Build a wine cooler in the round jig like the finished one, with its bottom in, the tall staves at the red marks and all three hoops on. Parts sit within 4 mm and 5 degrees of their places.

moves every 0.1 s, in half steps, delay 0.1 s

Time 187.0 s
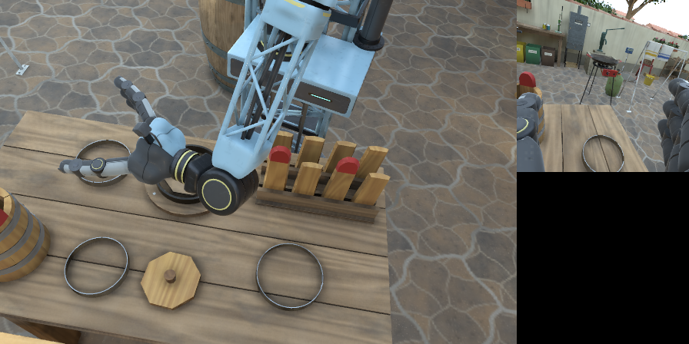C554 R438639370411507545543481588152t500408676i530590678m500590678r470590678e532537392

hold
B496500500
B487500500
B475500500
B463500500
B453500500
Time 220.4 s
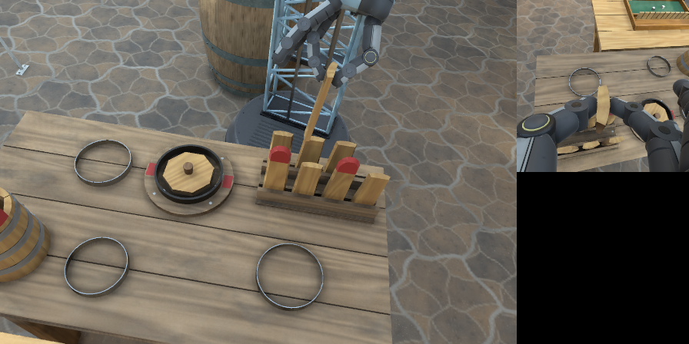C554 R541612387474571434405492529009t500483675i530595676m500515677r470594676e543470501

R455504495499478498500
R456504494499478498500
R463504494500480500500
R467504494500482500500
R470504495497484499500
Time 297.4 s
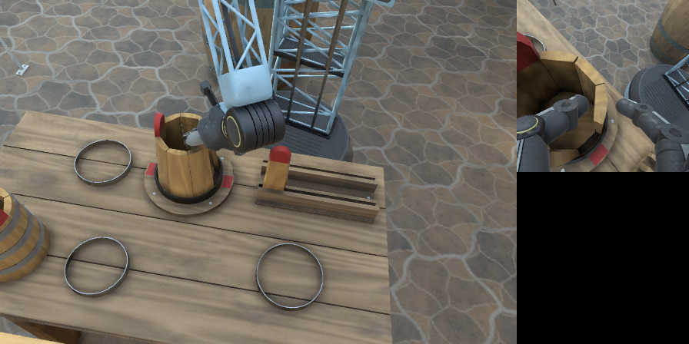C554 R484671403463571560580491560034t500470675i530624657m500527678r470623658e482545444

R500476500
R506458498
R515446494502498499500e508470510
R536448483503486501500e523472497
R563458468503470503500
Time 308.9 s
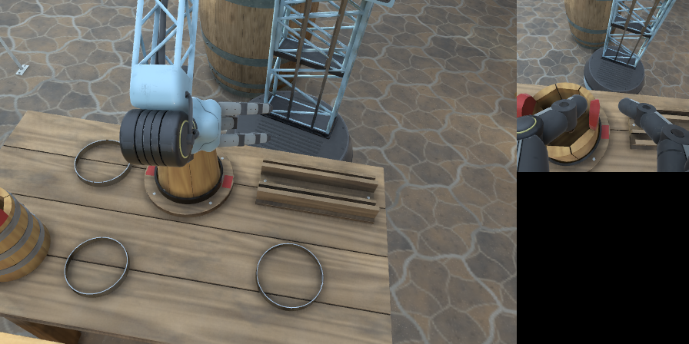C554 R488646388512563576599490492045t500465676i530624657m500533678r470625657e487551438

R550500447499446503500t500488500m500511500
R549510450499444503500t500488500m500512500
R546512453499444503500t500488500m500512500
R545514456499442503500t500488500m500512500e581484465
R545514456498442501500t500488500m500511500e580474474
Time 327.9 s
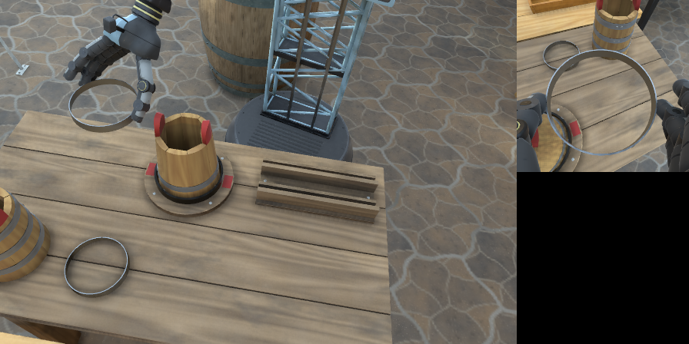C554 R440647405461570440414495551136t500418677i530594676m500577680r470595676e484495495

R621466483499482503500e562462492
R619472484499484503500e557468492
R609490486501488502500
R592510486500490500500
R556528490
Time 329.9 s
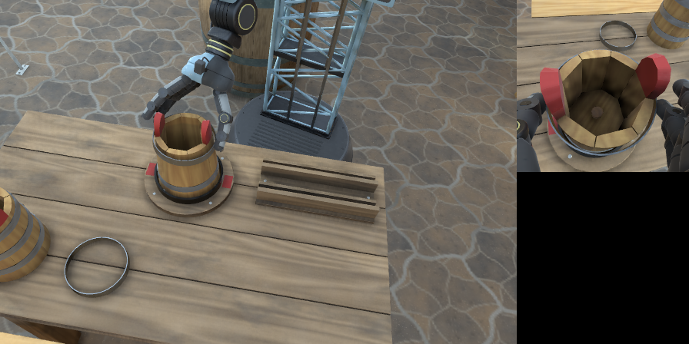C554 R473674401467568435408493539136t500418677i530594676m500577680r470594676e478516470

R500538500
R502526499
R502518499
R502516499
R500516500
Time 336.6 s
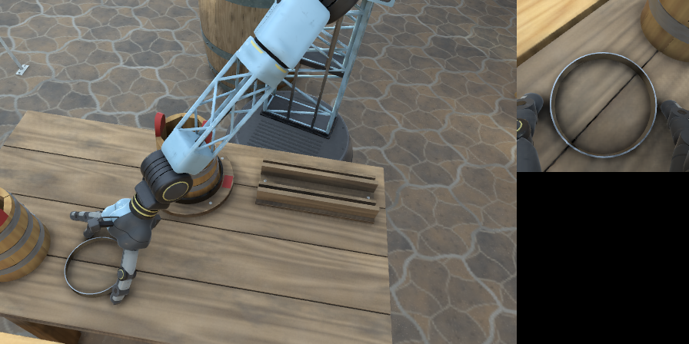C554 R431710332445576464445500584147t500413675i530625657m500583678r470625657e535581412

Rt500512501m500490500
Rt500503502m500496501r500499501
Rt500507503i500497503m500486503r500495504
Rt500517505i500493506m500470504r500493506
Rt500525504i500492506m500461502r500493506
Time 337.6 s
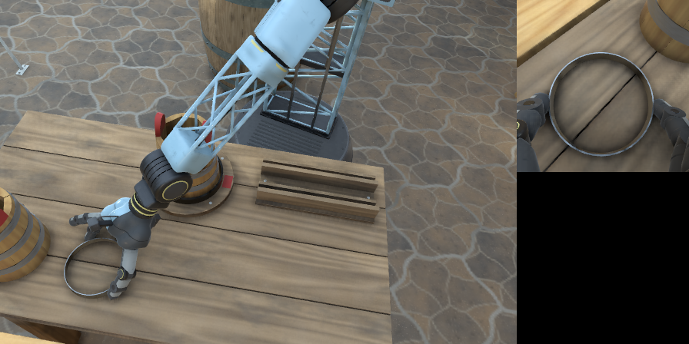C554 R430709333445576465445499584129t500421677i530610668m500574680r470619662e536581412

R502494499i500492505r500492506
R501474497i500492505
R499446498498502501500i500493503r500492505
R498418501498504501500r500492505
R501394497497506499500i500497501m500459500r500492505
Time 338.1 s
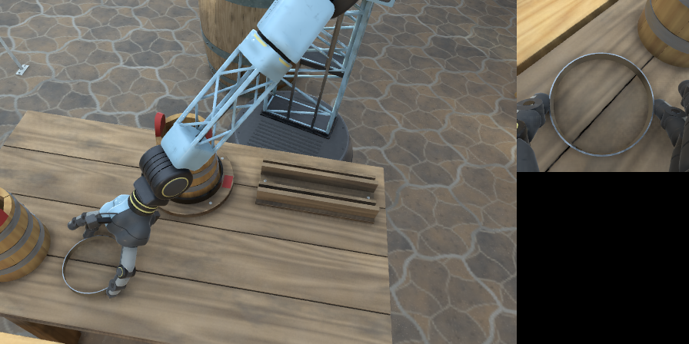C554 R431701332444575465446499584129t500422677i530598675m500574680r470609668e539574412

R499378498499512498500i500497501r500492505
R503372503499518498500r500492505
R512370504500520500500
R528374515500520500500
R551388529498520501500
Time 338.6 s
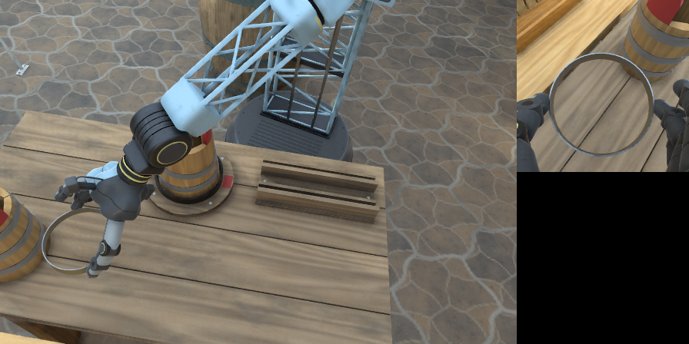C554 R433665334441576472459502591129t500422677i530594676m500574680r470598675e557561414

R578412542498520501500
R598444555500520500500r500501499
R605470567501520502500e636498526
R604482579501520502500e634506532
R591486590500520500500r500498501
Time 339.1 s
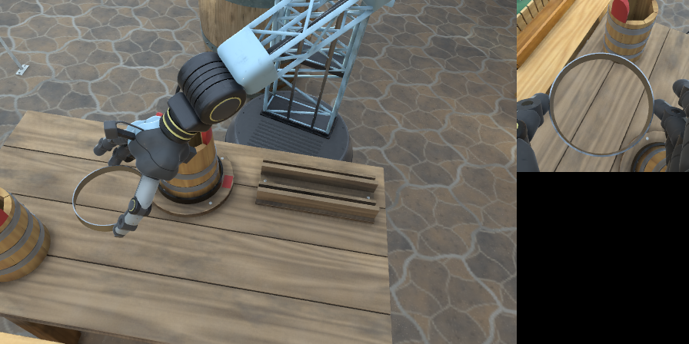C554 R455651348438576480474504596129t500422677i530594676m500574680r470599675e590553421

R575486603500522500500
R556488615500522500500
R544488623500520500500
R531488619500516500500
R522490608500512500500
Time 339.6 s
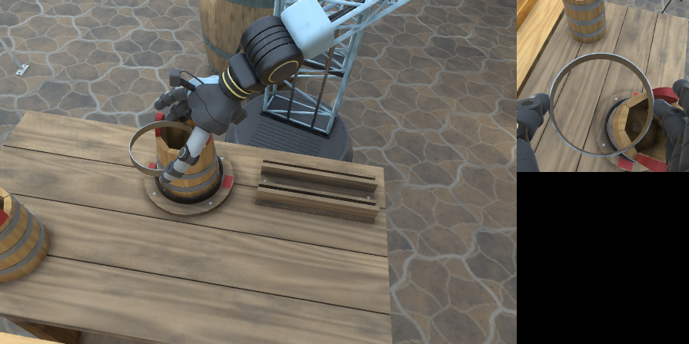C554 R473647381435575490492506599129t500422677i530594676m500574680r470597676e610544433

R518496586503510501500
R512502560503506501500
R507504532
R501500513
hold
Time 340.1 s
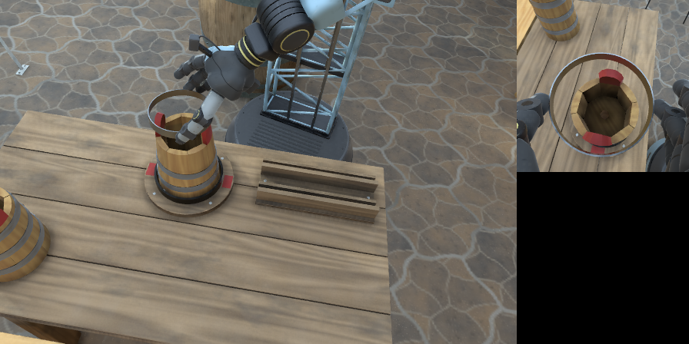C554 R475647396435575493496506600129t500422677i530594676m500574680r470597676e614539437

hold
R500502500
R498514501
R500528500
R500540500
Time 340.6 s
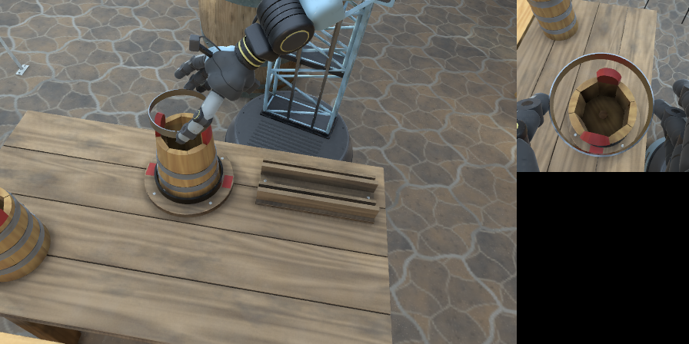C554 R475651395434575494496505600129t500422677i530594676m500574680r470597676e613541436

R500544500
R501546502
R501546502
R500540500
R502532499
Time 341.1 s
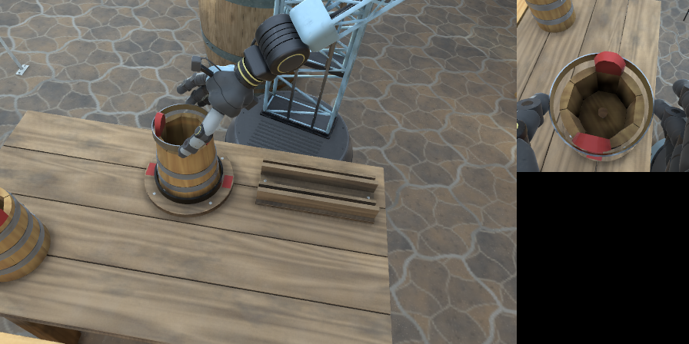C554 R475663396434575494497505600129t500422677i530594676m500574680r470597676e610546432

R500518500
hold
hold
hold
R500506500
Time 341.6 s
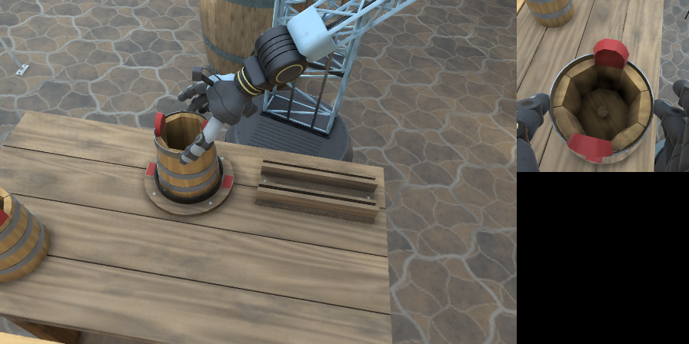C554 R475665395434575494496505600129t500422677i530594676m500574680r470597676e609547431

R500514500
R500516500
R500516500
R500514500
R500512500
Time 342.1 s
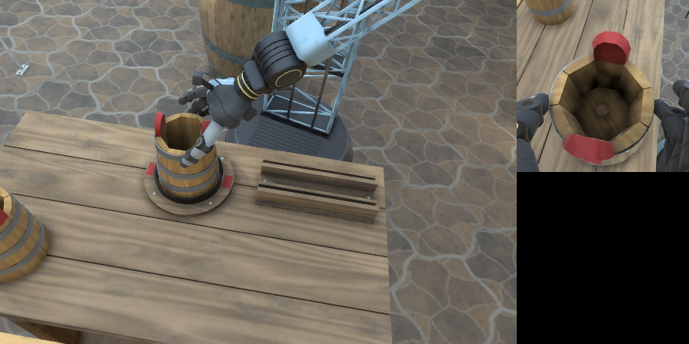C554 R475669395434575494497505600129t500422677i530594676m500574680r470597676e608549429

R500508500
hold
hold
Rt500513502m500479502
Rt500499500m500500501
Rm500501500
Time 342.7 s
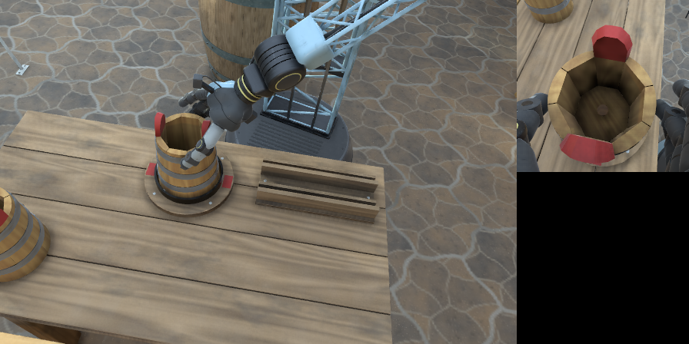C554 R475670395434575494497505600131t500421676i530594676m500576679r470597676e608550429

hold
Rt500500501
Rt500499500i500502499m500500501r500502499
Rt500495501i500504498m500505501r500504498
Rt500492500i500516491m500508500r500515491
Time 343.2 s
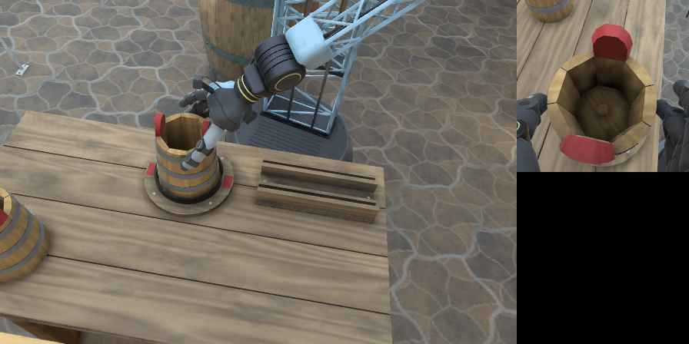C554 R475670395434575494496505600138t500417676i530596675m500579680r470598675e607549429

Rt500494500i500520489m500506499r500516490
Ri500516490r500516489
Ri500512492m500502499r500514490
Ri500510492r500511492
Ri500508494
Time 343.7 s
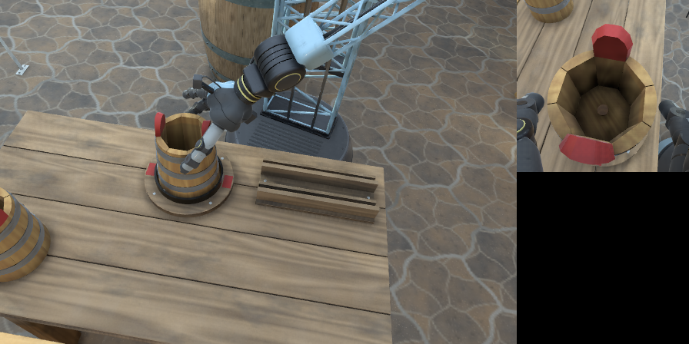C554 R475670395434575494496505600151t500411676i530620661m500586679r470622659e607549429

Rr500502498
Rr500502498
Rt500500499
hold
R504490500t500496500m500505500
R513476501
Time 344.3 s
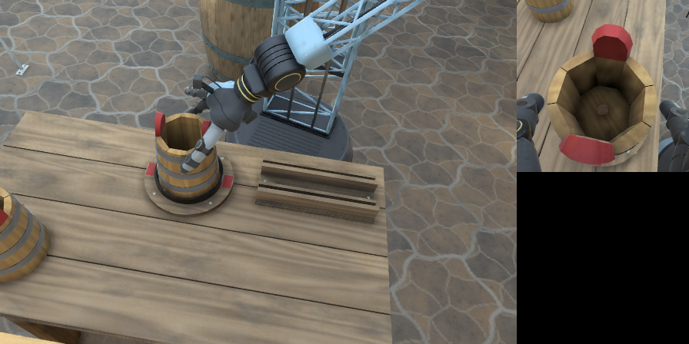C554 R476669395434575494497505600152t500409676i530624657m500589678r470622659e608549430

R518450501t500497500
R518424501
R520406501
R526398500r500503497
R528412499
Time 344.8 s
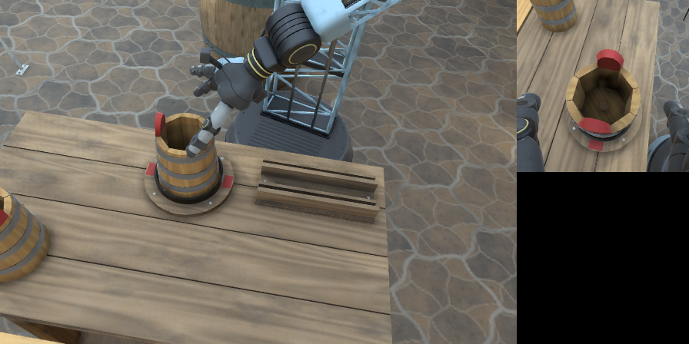C554 R482649396435576493496506600152t500407676i530624657m500591678r470622659e619541439

R525438498
R516466498r500504496
R506486500
R500498500503500501500
hold
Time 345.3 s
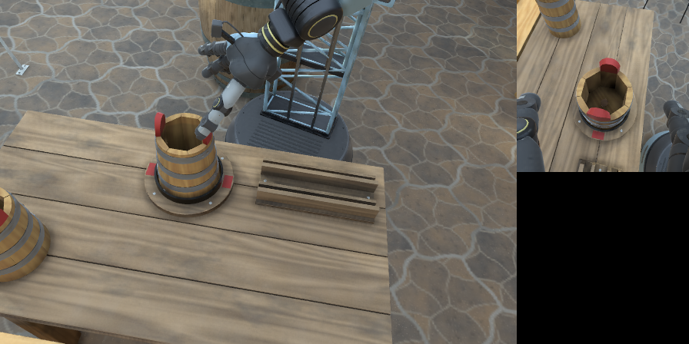C554 R485640396435575494496505600152t500407676i530624657m500591678r470622659e625540444

hold
hold
hold
hold
hold
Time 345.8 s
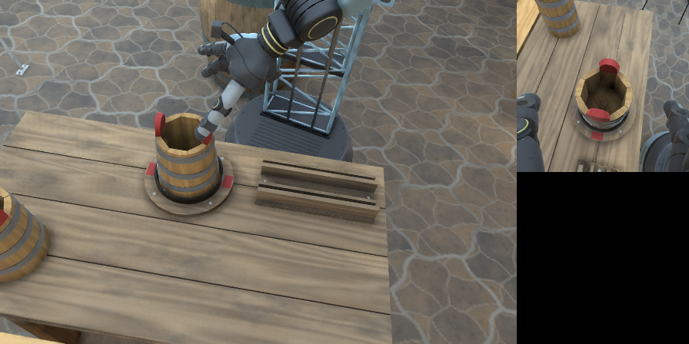C554 R485640395434575494496504600152t500407676i530624657m500591678r470622659e625541444

hold
hold
hold
hold
hold
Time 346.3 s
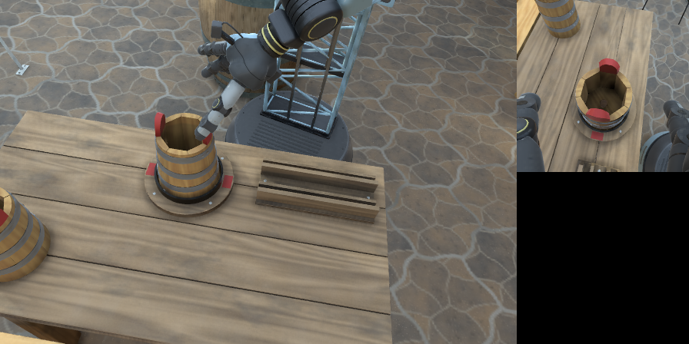C554 R485640395434575494496504600152t500407676i530624657m500591678r470622659e625541444

done
